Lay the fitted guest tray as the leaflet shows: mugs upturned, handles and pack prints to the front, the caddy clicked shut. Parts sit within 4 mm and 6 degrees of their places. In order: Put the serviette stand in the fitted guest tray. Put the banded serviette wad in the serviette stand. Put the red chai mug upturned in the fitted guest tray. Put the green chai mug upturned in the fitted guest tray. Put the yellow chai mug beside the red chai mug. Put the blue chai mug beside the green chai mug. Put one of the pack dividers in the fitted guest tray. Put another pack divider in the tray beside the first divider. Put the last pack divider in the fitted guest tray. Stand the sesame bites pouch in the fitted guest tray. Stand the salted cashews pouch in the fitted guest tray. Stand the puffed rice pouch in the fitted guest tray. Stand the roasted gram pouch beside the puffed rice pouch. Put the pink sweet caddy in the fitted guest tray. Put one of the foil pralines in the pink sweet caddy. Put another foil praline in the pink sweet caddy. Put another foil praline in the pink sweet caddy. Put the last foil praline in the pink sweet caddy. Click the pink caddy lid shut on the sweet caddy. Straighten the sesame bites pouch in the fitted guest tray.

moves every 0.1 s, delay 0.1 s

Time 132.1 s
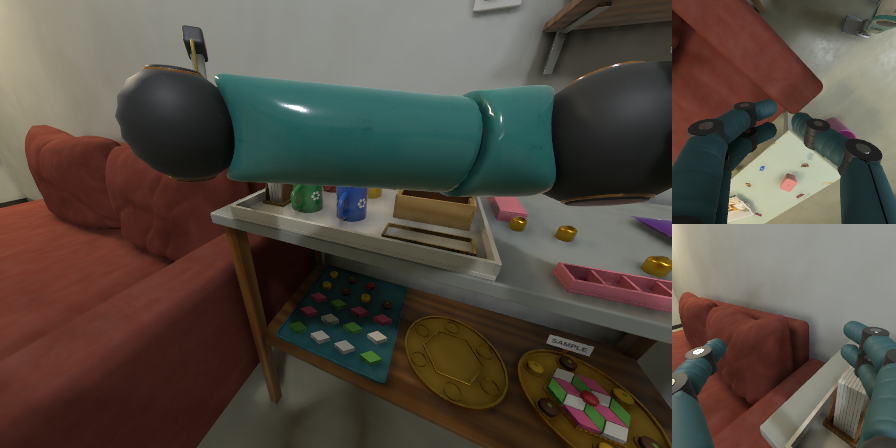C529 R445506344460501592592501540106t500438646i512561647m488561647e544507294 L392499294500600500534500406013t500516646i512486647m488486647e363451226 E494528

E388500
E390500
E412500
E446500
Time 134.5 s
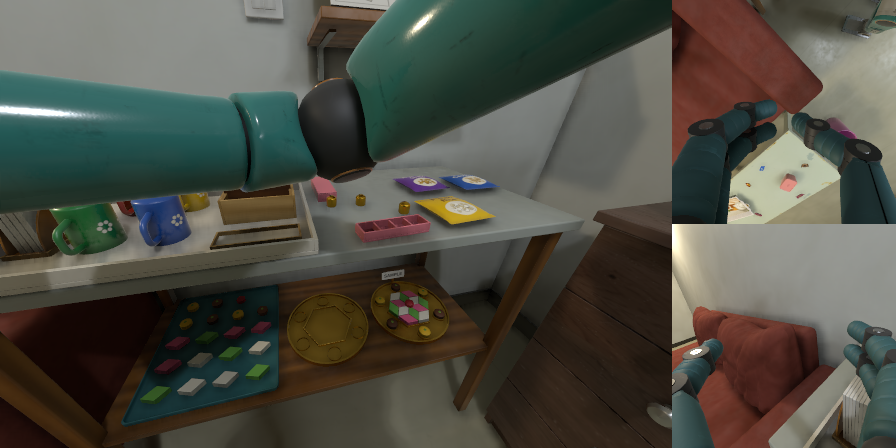C529 R388501297413495549548515587112t500435645i512564647m488564647e503510310 L372499222500600500581500441013t500516646i512486647m488486647e386451149 E460528

R506477516492492515500e519509509
R509474517492491516500e522510509
R513472519493490517500e525510510
R518471520493488517500e528510510
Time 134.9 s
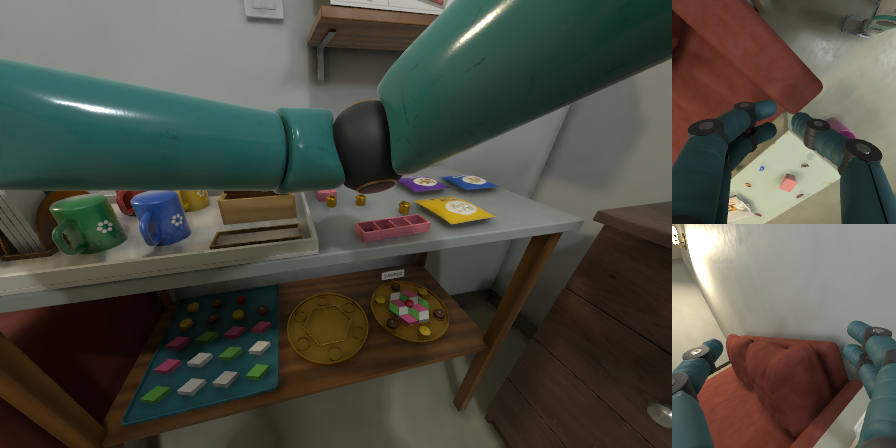C529 R391490303410480539530535589112t500435645i512564647m488564647e512514314 L372499222500600500581500441013t500516646i512486647m488486647e386451149 E460528

R522472520494487515500e531511509
R526472519497486514500
R530475518499485513500
R534479516500485509500
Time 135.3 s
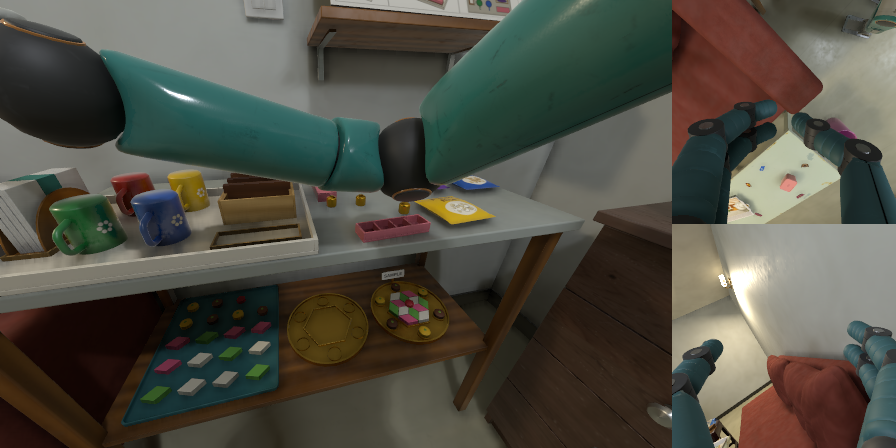C529 R401477311410462522503546589112t500435645i512564647m488564647e527518318 L372499222500600500581500441013t500516646i512486647m488486647e386451149 E460528

R537484513501484505500
R538490510503484501500e540507503
R539498509504485497500e541505502
R539505508505487492500e541503501
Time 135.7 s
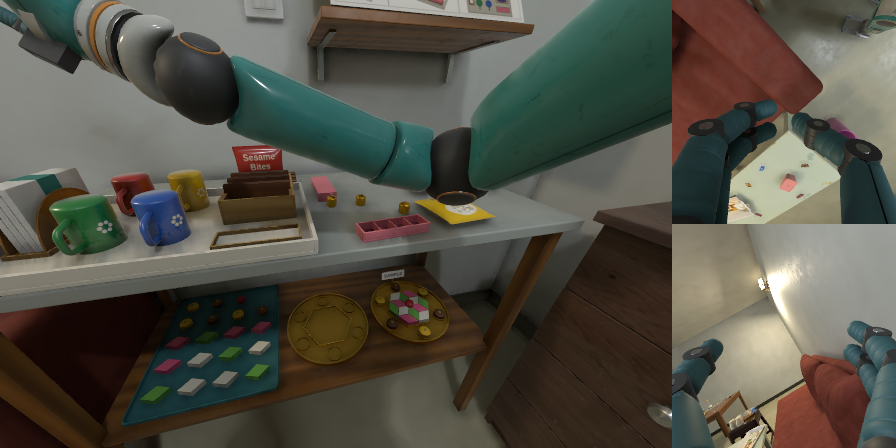C529 R417471317409458500480544588112t500435645i512564647m488564647e545519321 L372499222500600500581500441013t500516646i512486647m488486647e386451149 E460528

R538515508505489486500e541501500
R539520508504491482500e540498499
R540527511504494478500e540495498
R540532515503498475500e539492498
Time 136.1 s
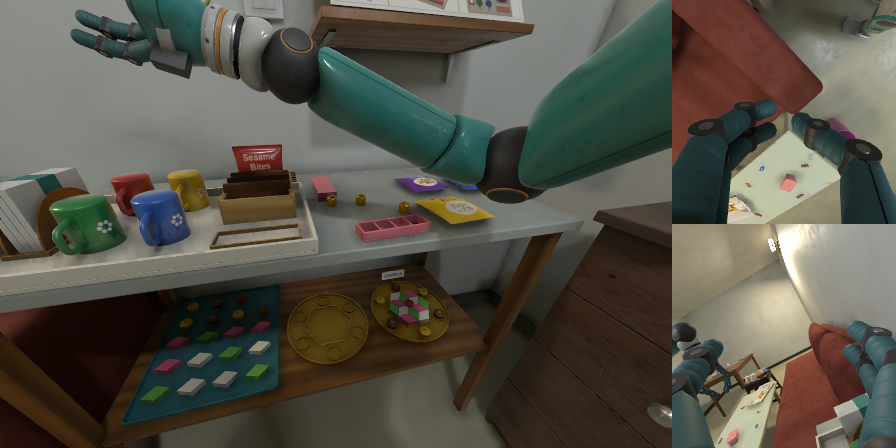C529 R435478321403480484476543587112t500435645i512564647m488564647e563518321 L372499222500600500581500441013t500516646i512486647m488486647e386451149 E460528

R541535519502502472500e536490498
R544536523501506471500e535488497
R547534527500510471500e533486497
R549531529500513472500e530484497
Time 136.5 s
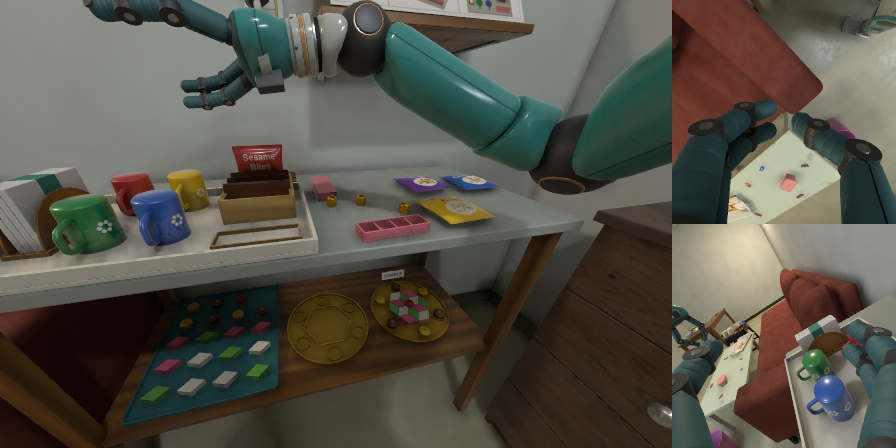C529 R454495330403521489500547589112t500435646i512564647m488564647e579513319 L372499222500600500581500441013t500516646i512486647m488486647e386451149 E460528

R550526530500516473500e528484497
R551521530500518475500e525483497
R551516529500519478500e523484497
R550511527501520481500e520484497
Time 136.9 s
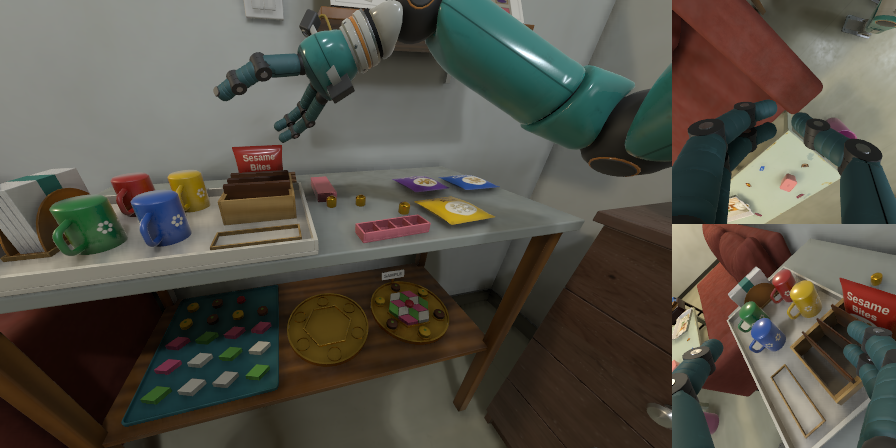C529 R477506344418556512539539583112t500435646i512564647m488564647e591506317 L372499222500600500581500441013t500516646i512486647m488486647e386451149 E460528

R547506524502520483500e517485498
R543501520502519486500e514485498
R538499517502517488500e511487499
R532498514502514490500e509489499
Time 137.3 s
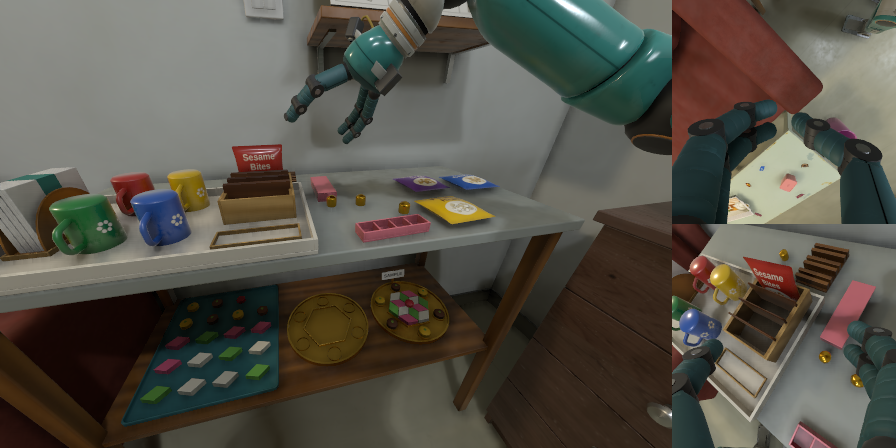C529 R498509355440572535569525568112t500435646i512564647m488564647e598500316 L372499222500600500581500441013t500516646i512486647m488486647e386451149 E460528

R526497510501512493500
R520496508501510495500
R512498505501506497500
R506499502501503498500
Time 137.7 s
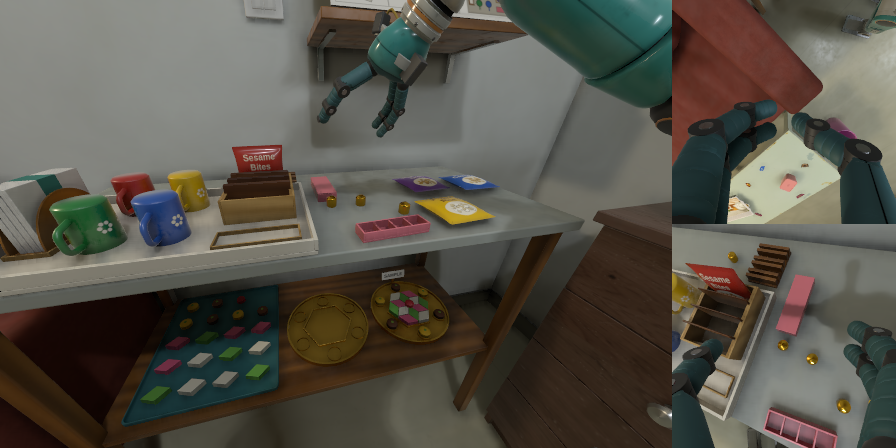C529 R509508359454577545582516555112t500435646i512564647m488564647e600497316 L372499222500600500581500441013t500516646i512486647m488486647e386451149 E460528

hold
hold
R517502509497502498500
R535505519495504495500
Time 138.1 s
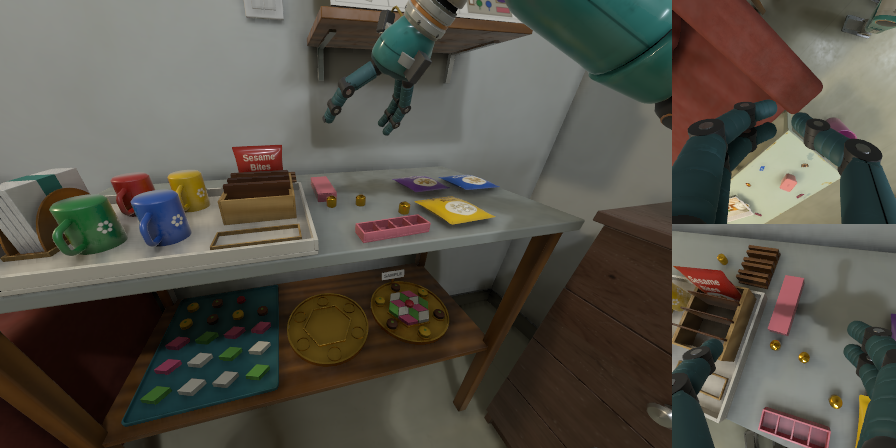C529 R511508360456577546583515554112t500435645i512564647m488564647e602496315 L372499222500600500581500441013t500516646i512486647m488486647e386451149 E460528

R544507523494505494500
R546507524493506493500
R547507524493507493500
R547508525494506493500
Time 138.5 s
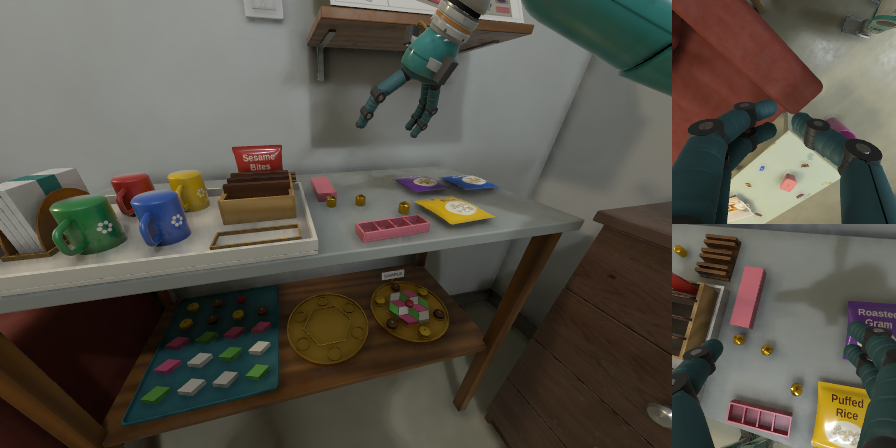C529 R530511370467585541588512545112t500435646i512564647m488564647e607494311 L372499222500600500581500441013t500516646i512486647m488486647e386451149 E460528

R547509525494506493500
R546509524494506494500
R547511524495506494500
R547512525495506493500
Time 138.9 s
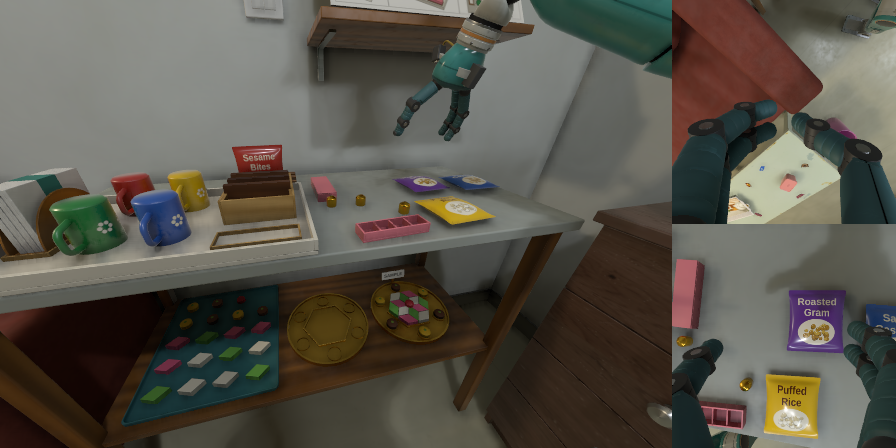C529 R551515381479591535593508537112t500435646i512564647m488564647e610491309 L372499222500600500581500441013t500516646i512486647m488486647e386451149 E460528

R546514524495505493500
R545515524496505494500
R544519523496505495500
R542522522497505495500
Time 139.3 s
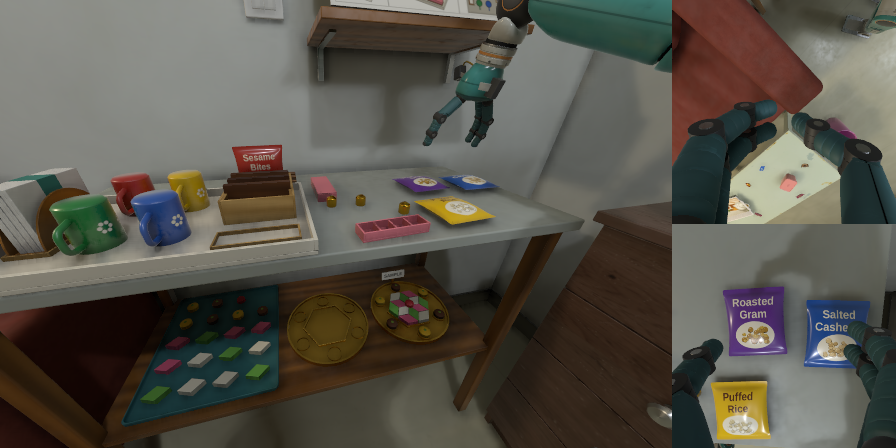C529 R572522391489595529596502529112t500435646i512564647m488564647e610488310 L372499222500600500581500441013t500516646i512486647m488486647e386451149 E460528

R534527517497504496500
R524528511498503497500
R512518505499502498500
hold
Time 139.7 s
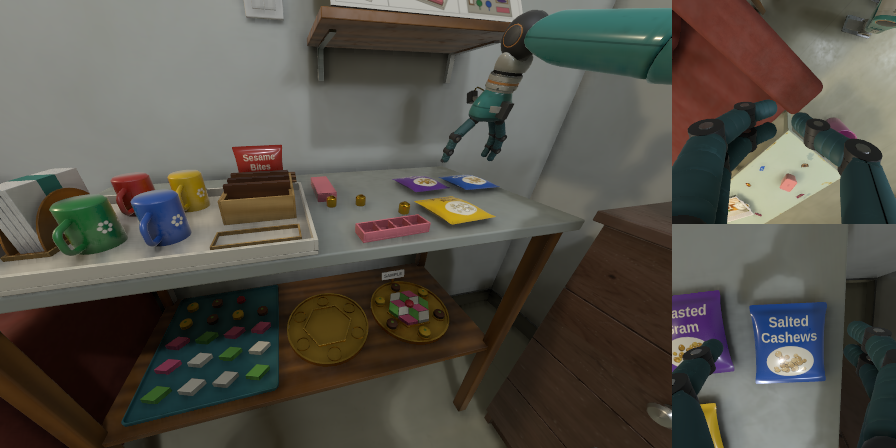C529 R585533397496597525597498524112t500435646i512564647m488564647e608489312 L372499222500600500581500441013t500516646i512486647m488486647e386451149 E460528

hold
hold
R498508504495500498500
R498517507489500497500
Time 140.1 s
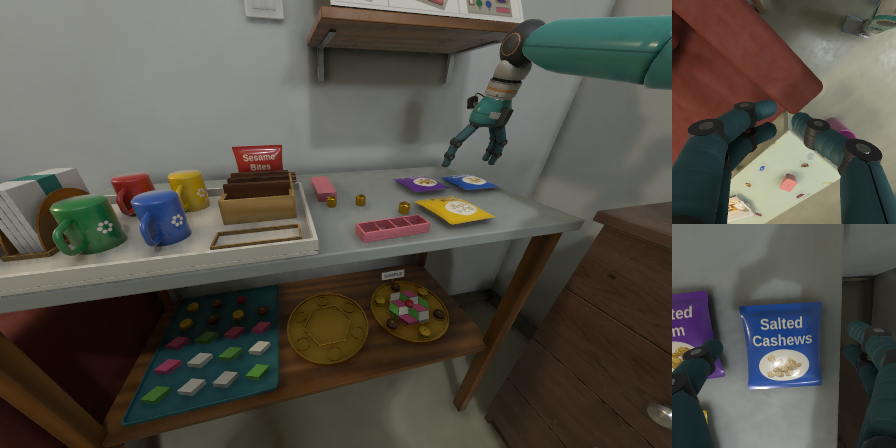C529 R586534398496597524597498524112t500435646i512564647m488564647e606489314 L372499222500600500581500441013t500516646i512486647m488486647e386451149 E460528

R497520509487500497500
R497521508486500498500
R499518506489501500500
R499514504494500502500
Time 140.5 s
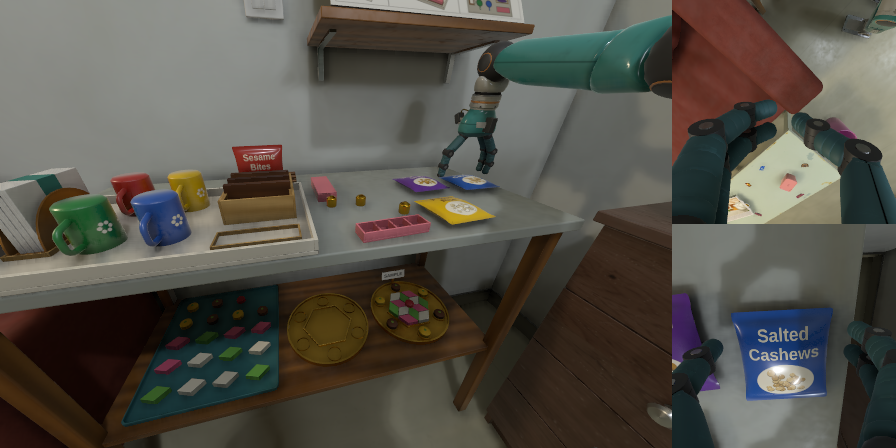C529 R584542401500600505597499524112t500435646i512564647m488564647e593488324 L372499222500600500581500441013t500516646i512486647m488486647e386451149 E460528

R500511501497500502500
R500509500
hold
R500504500
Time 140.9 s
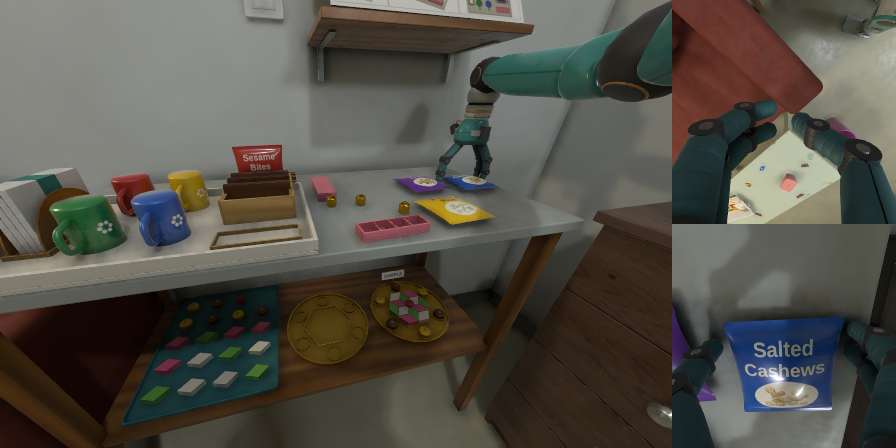C529 R584546401498600501597502524113t500435646i512564647m488564647e590489326 L372499222500600500581500441013t500516646i512486647m488486647e386451149 E460528

hold
hold
R500501500501500499500t500507500i500495500m500495500
R500499500501500497500
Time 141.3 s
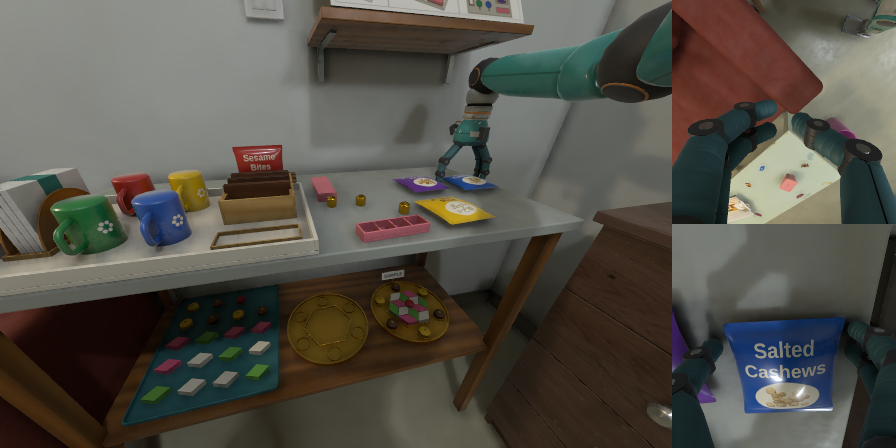C529 R584546401500600501597500524111t500435645i512563647m488563647e590489326 L372499222500600500581500441013t500516646i512486647m488486647e386451149 E460528

R500498500i500495500m500495500
Rt500503500i500495500m500495500
Ri500495500m500495500
Rt500498500i500495500m500495500
Rt500496500i500495500m500494500
